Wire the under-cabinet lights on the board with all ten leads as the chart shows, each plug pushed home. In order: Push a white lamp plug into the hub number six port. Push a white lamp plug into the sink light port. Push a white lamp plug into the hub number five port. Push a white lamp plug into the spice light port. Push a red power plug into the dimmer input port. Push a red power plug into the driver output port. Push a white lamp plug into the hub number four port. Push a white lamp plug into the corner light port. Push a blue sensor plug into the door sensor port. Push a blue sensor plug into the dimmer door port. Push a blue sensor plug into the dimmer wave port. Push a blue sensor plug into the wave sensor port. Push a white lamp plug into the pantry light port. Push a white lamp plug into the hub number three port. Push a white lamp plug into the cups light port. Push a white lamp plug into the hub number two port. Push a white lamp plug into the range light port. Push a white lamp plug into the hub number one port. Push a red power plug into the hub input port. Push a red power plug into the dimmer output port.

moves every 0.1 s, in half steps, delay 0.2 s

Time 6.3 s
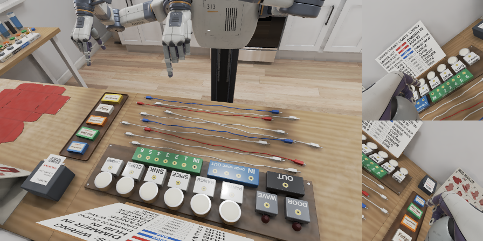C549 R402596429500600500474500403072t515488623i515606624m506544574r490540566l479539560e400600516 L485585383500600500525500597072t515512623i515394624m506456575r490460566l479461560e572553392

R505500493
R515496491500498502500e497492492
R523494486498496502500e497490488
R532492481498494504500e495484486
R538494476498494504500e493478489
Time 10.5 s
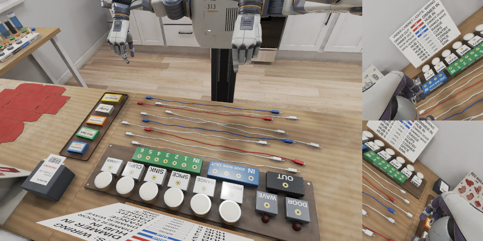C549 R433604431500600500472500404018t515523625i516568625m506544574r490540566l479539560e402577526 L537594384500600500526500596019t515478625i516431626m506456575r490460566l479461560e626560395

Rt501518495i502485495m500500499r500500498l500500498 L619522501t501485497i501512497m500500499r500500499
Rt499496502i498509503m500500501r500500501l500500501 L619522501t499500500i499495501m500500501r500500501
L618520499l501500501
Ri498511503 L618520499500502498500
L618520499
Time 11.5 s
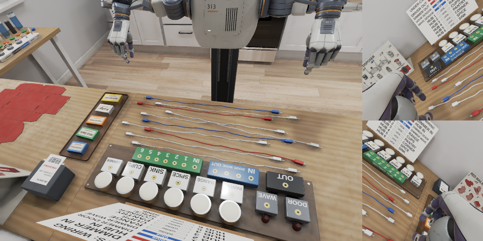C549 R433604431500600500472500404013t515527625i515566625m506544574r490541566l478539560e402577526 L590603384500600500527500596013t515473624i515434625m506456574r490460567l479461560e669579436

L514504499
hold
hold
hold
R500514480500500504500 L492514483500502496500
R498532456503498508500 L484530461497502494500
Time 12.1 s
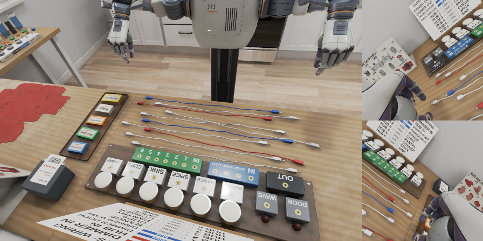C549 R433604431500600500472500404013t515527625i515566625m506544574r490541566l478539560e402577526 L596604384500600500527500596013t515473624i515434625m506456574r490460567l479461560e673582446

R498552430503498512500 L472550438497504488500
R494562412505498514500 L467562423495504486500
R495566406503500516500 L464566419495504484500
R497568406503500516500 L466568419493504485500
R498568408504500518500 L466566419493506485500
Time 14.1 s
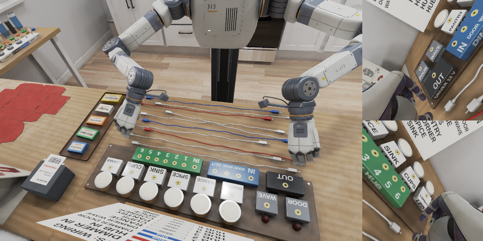C549 R430649369463593509475500403013t515527625i515566625m506544574r490541566l478539560e411611460 L576649329535593486539500592013t515473624i515434625m506456574r490460567l479461560e640590400

R502506502501494508500 L498506502495502492500
R504512504501488516500 L496514504490506483500
R506518503502482522500 L495526507485510473500
R506520503502480526500 L495530507483512467500
R507522505505478528500 L493532507483512465500
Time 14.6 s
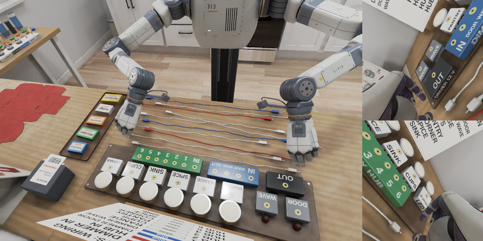C549 R430650369457590508480499402013t515527625i515566625m506544574r490541566l478539560e411612460 L576650329541590482541501591013t515473624i515434625m506456574r490460567l479461560e638591399

R507524507505478530500 L495534507483510467500
R507526507503476530500 L492550505485510471500e466518483
R507530505503478528500 L494562501488508475500
R504544502502480526500 L496546498
R502558498502484522500e506514499 L498524498495502492500
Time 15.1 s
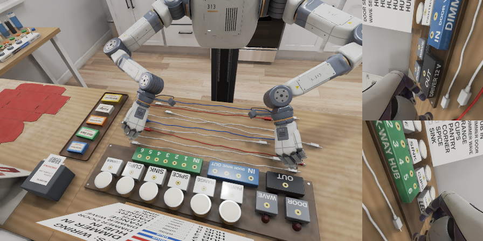C549 R431654370439579501496499400013t515527625i515566625m506544574r490541566l478539560e411613461 L575657330558575468548501588013t515473624i515434625m506456574r490460567l479461560e633594396

R500558498501490512500 L502516500
R500544500 L502526500
R500532500 L500528500
R500522500 L500522500
R500514500 L500514500
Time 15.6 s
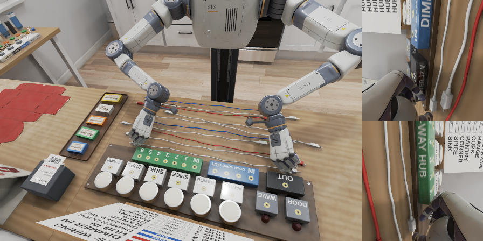C549 R431665370428570495507500400013t515527625i515566625m506544574r490541566l478539560e412616461 L575665330563569464550500587013t515473624i515434625m506456574r490460567l479461560e629598394

hold
R500504500 L500504500
hold
Rt500507500i500495500 Lt500496500i500504500
hold
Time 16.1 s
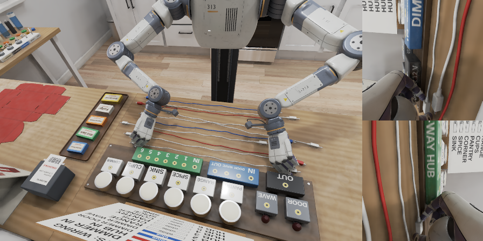C549 R431668370429570495507500400013t515527625i515566625m506544574r490541566l478539560e413618461 L575668330563569464550500587013t515473624i515434625m506456574r490460567l479461560e629600394

R500500500i501494500 Li500505500
Rt501505500i501494500 Lt500497500i500505500
Rt501505500i501494500 Lt500497500i500505500
Rt500502499i500497499 Li501505500
Rt501508497i502491496m500500499r500500499l501500499 Lt500497501i501506500
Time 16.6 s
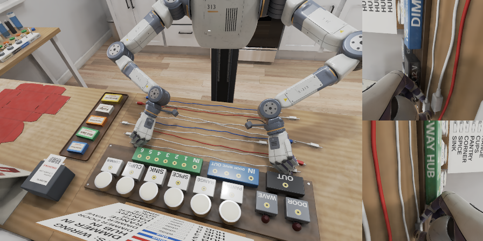C549 R431668370429570495507500400004t515534625i515561626m506544574r490541566l478539560e413618461 L575669330562569464550500587006t515469624i515439626m506456574r490460567l479461560e628600394

Rt502514495i503485494m500500497r500500497l501500497 L500500500t500498499i501505498r500500499
Rt501511497i501490497 Lt501490497i502511496m500500498r500500497l500500498
Rt501509497i501492497m500500497r500500497l501500497 Lt502484494i503515493m500500497l500500497
Rt501508498i501493498m500500497r500500497l501501498 Lt501490497i501508497m500500497r500500497
Rm500500497l501500498 Lt501493498i500506498m500500497r500500497l501500497
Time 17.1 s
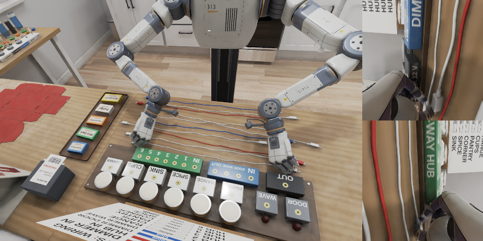C549 R431668370429570495507500400001t515535624i516558625m506544572r490540564l479539557e413618461 L575668330562569464550500587003t515468624i516444625m506456574r490460566l479461559e628600394

Rm500500497r500500497l500500498 Lm500500497r500500497
Rm500500497l500500498 Li501506498m500500497r500500497l501499498
Rm500500497r500500497l500500498 Lm500500497r500500497l500500498
hold
Rm500500497r499501498l500501499 Lm500500497r500499497l500500498
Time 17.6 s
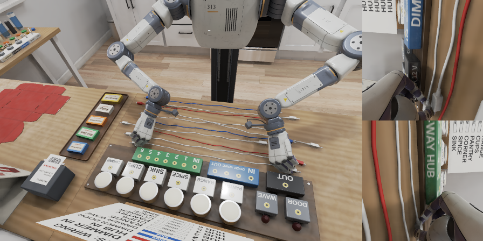C549 R431668370429570495507500400002t515535624i516559625m506544567r491540559l479540553e413618461 L575669330562569464550500587002t515467624i516443625m506456568r491460560l479460555e628600394

hold
Lm500500497
Rm500501499r500501499l500501499 Lm500499498r499499499l500499499
hold
R500498500 L498496500500500502500
R504482500t502509497r500502499 L494472501502500504500t502493498m500500499r500498499l500499499
R508462497500500496500 L488442503505500508500
R512436495499502492500 L480408504507498515500e520452502
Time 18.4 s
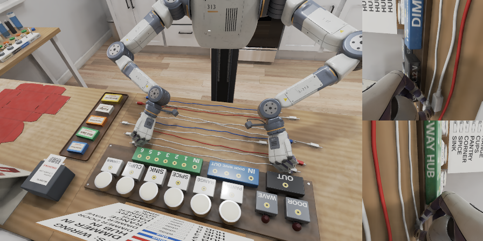C549 R431668370429570495507500400002t515535624i516559625m507545563r490542557l478541551e413618461 L575668330562570464550501587003t515467624i516443625m506455563r490459557l479459552e629600394

R516420495499502486500 L473392509512496525500e522446504
R521414492498504480500 L465386509515494533500t501491498i501507498e523448506
R523414492498506476500 L459398514517494537500t501492498i501506498e514462505
R523420492497506472500 L444412521518494539500e504470500
R520426494497506470500 L428426529518494541500t501493498e493480495
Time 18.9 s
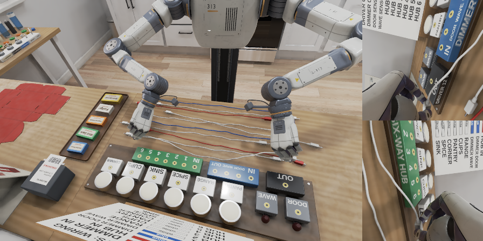C549 R435651369437578496505498400002t515535624i516559625m507545563r490543556l478541551e411611459 L567645332547584473547502588003t515467624i516443625m506455563r490457556l478459551e633589395

R508438499497506470500 L413440538518494541500e479486488
R497448506495506470500 L404448543518494541500e466492483
R485462513495506470500 L398454546518496539500e462496481
R476472518497508470500 L398458546518496539500e462496481
R470478519497508470500 L396458546520494538500
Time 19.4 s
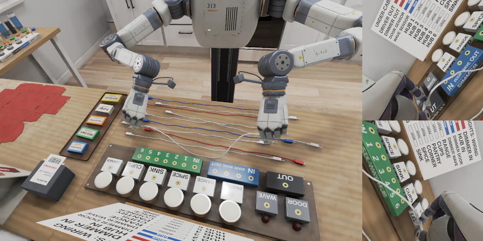C549 R438638369455589496500495400002t515535624i516559625m507545563r490543556l478541551e410607460 L549632340521597485542505591003t515467624i516443625m506455563r490457556l478459551e630586394

R468480521497506470500 L394462546518494539500
R466480523497506470500 L392468546517496535500
R464482523497506470500 L390480546515496531500
R466484523497506470500e481480552 L386488545513496529500e430512480
R466482523495506470500 L383496543510496525500e426514483
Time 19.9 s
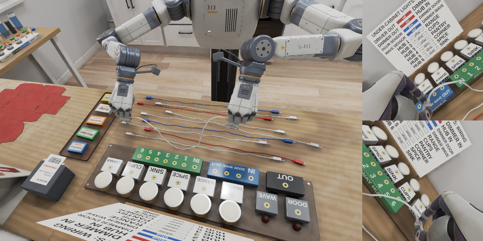C549 R432633374478597496493494400002t515535624i516559625m507545563r490543556l478541551e404605470 L523623351492600499538504593003t515467624i516443625m506455563r490457556l478459551e620586389

R466480523495506470500 L383500543510496523500e420512485
R466482523497506470500 L386500545510496523500
R466482523497506470500 L384498545510498525500
R466482523497508470500 L386500545510498525500
R466482523495508470500 L386500545510496523500
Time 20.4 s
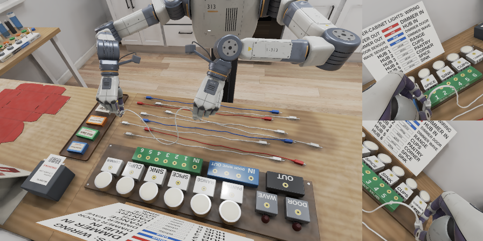C549 R424629379504600494486494401002t515535624i516559625m507545563r490543556l478541551e400600483 L492622362470595508534503594003t515467624i516443625m506455563r490457556l478459551e598591384

R466482523495506470500 L384500545510496523500e410520506
R466482523495506470500 L382500545510496523500e411516510
R466484523497506470500 L385502541510496523500t502492498i501507498
R466488519497506470500 L386508529510496525500t502490497i501509497
R465494515497506470500 L392518506510496525500t502488496i501511496
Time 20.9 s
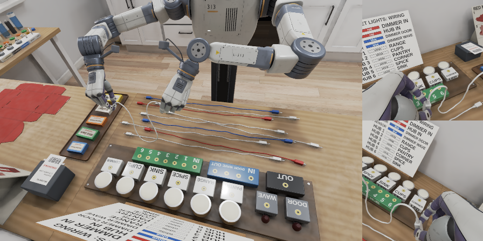C549 R418625384525596490480495402002t515535624i516559625m507545563r490543556l478541551e398597492 L466621372454588514531501595003t515467624i516443625m506455563r490457556l478459551e581595385

R464514499497506470500 L414536464508498523500t502486495i502513495
R460536484497506472500 L439552423508498521500t502485495i502514495e462534520
R463556465498504478500 L460564395508496519500t502483494i503516494e473528517
R468566455497504484500 L470570392507496515500e469504513
R471570452497504486500t503510497i501491497 L477584406505498514500e467500513
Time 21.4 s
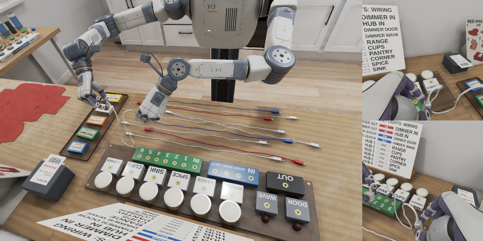C549 R410627384546588487475499403002t515535624i516559625m507545563r490543556l478541551e398597496 L445628366439577520529499596002t516466624i516443625m506455563r490457556l478459551e565603390

R472570454499504488500t503512496i501489496 L483588423501498512500e463508517
R476556462499502490500t503510497i501491497 L491584451
R483542471499502494500t502509497i501492498 L497568472
R493522485t502511496i502491497 L501540490
Rt501508498i501493498 Lt502489496i501511496
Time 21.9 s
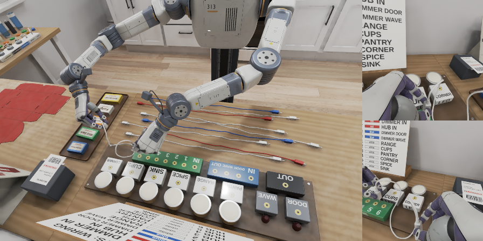C549 R404642374555582485473500404002t516535624i516559625m507545563r490543556l478541551e401607486 L440647348432570521528498596001t515466624i517443625m506455563r490457556l478459551e556605394

Lt502494498i500506498
hold
hold
hold
hold
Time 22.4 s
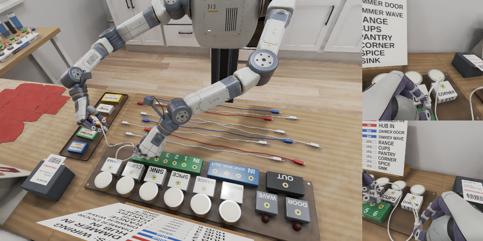C549 R403644373555582484472500404002t516535624i516559625m507545563r490543556l478541551e402608484 L440650348432570521528498596002t516467624i516443625m506455563r490457556l478459551e555608396

L502508500492500503500
L502516500484500505500
L502520502484500505500
L500514502
L500510500
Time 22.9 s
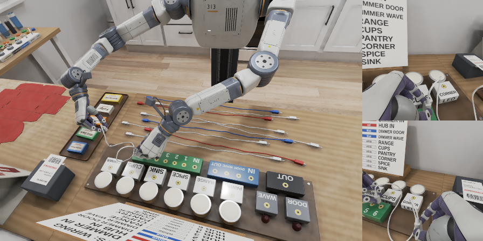C549 R403644373555582484472500404002t516535624i516559625m507545563r490543556l478541551e402608484 L440652348431570516528506596002t516466624i516443625m506455563r490457556l478459551e556611396

L500510500
L500510500
L500510500
Rt500508497 Lt500492498i501507498
Lt499493498i501506498
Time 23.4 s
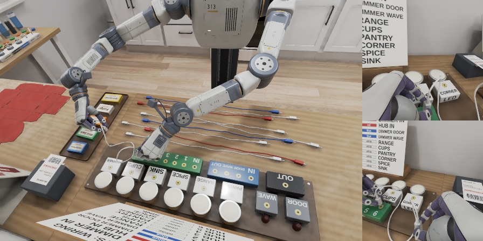C549 R403644373555582484472500404002t516535624i516559625m507545563r490543556l478541551e402608484 L440654348430570515527507596002t517466624i516443625m506455563r490457556l478459551e556612396

Lt499492498i501507498
Lt500491497i502510497
Lt501489497i502512496
Lt501485495i502515494
L498506500t502479492i504521491
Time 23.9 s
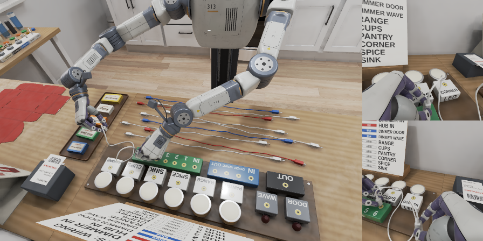C549 R403644373555582484472500404002t515535624i516559625m507545563r490543556l478541551e402608484 L440655348430570515527507596002t516466624i516443626m506455563r490457556l478459551e556612397

L498510500t502477491i504523490
L498514502t502476490
L500518500i505523489
L500520500i503524489
L500522498
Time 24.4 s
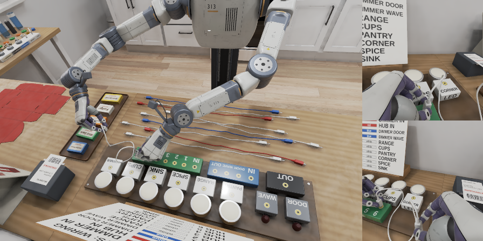C549 R403643373555582484472500404002t515535624i516559625m507545563r490543556l478541551e402608484 L440656348430570515528507596001t516465623i518443626m506455563r490457556l478459551e556613397

L500526500
R498502498 L498526500
hold
hold
L498518498
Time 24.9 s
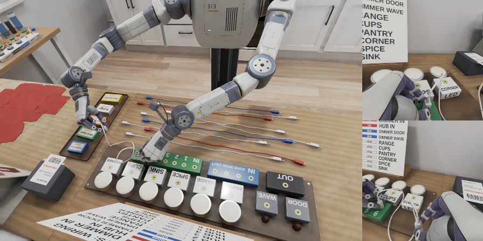C549 R404643373555582484472500404002t515535624i516559625m507545563r490543556l478541551e402608484 L440658348430569515528507596001t517465623i517443625m506455563r490457556l478459551e555614398

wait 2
L498510498t500487496i502514495
R500500496 L498502498t500499500i500501500
R511482493498500498500 L498500498t500502500i500498500
R531460489496502498500 Lt500503500i499496500
R557438487494506497500 Lt500506500i499491500m500500502r500501502l500501501
R581434484492508497500 L502496500t499507500i499492500m500501505r500503503l500501503
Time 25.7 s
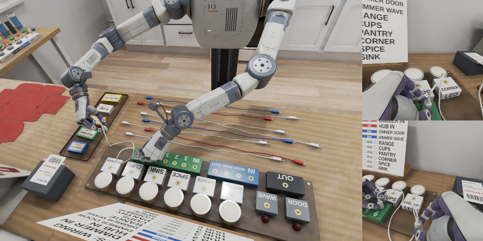C549 R404642373555582484472500404002t515535624i516559625m507545563r490543556l478541551e402608484 L440658348430570515528507596003t517467624i517442626m506455563r490457556l478459551e555614398

R601450483491508495500 L512486499m500503506r500502506l500501503e515490489
R613474482489508495500t500509497i501491497 L522474494t499501501m500501506r500501504l501501505e530482479
R619492481489508493500t500508498i501492498 L539448488m500499504r500500503
R623500481489508493500 L553424485t499499500m500499504r500500502l500500503
R615500467489508493500 L563406486502500496500r500500502l500500502
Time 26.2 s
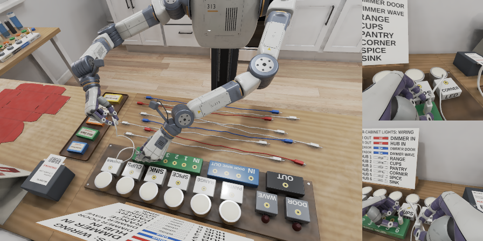C549 R423630369556579476466495406002t515535624i516559625m507545563r490543556l478541551e401605486 L442656348430570515527507596014t516474624i516433626m506457569r490460561l478460555e558612396

R604502450491508495500e521530444 L565406486501500494500m500500502r500500502l500500502
R575500423493508495500e531532419 L577428481501502492500m500500502r500500502
R547500399494506497500e539528402 L592454475501502490500r500500502
R525500381 L608478472501500488500l501501501
R519504378496504498500t502510497i502490497 L612488472501500488500e591474486
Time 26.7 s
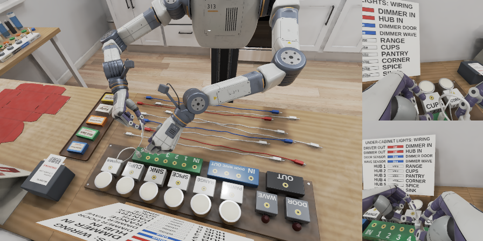C549 R448630359558574466460490409002t514535624i516559626m507545563r490543556l478541551e405611476 L456637344432572515527506596014t515473624i516433626m507456573r490460565l478460559e574603388

R513512382t502512496i502488496 L612500472501500488500e588478492
R512532392496504498500t502514495i502487495 L610508472501500488500e586482498
R507566423t502516494i502485494 L608522474503500488500e579496503
R502594458t503517494i503484494 L602534474503500490500e575498507
R497596486t503518493i503483493 L583534480501502492500e561500508
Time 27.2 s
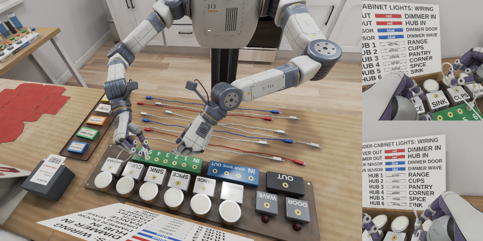C549 R454633330559572462458488410001t514535624i516558625m507545563r490543556l478541551e420616449 L485635337440579515527502596014t515473624i516433626m507457574r490460566l479461560e599597385

R498574496 L557526487499502494500e539502506
R498540500t503515495i502486495 L530514493
Rt502509497i501491497
Rt502507498i501493498
hold
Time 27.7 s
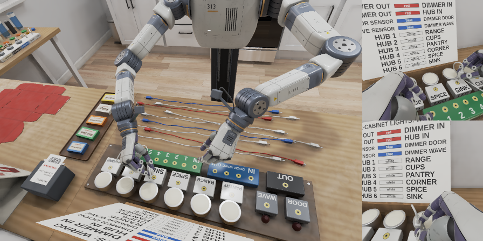C549 R454650327558572462457487411001t514536624i516558625m507545563r490543556l478541551e424621449 L500641334444582516528500596014t515473624i516433626m507457574r490460566l479461560e608598387

hold
R498506500506502495500t502508498
R498510498511502491500
R498512498515500489500
R498512498513500489500
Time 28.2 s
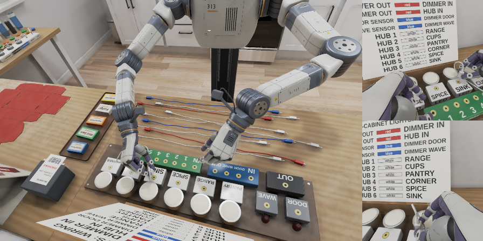C549 R454650327559572462457488411002t515535624i516559625m507545563r490543556l478541551e424622449 L500641334444582516528500596014t515473624i516433626m507457574r490460566l479461560e608598387

R498510498509500493500
R500510500
R500508500
R500510500 L502500500
R500510500
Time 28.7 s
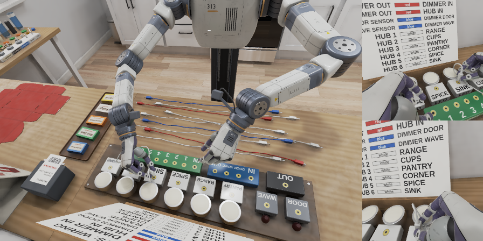C549 R454653326563570468456499410002t515535624i516559625m507545563r490543556l478541551e425621447 L500641334444582516528500596014t515473624i516433626m507457574r490460566l479461560e608598387

R500510500
hold
R500508500t501510497i502491497
Rt501512496i502489496
Rt501514495i502487495
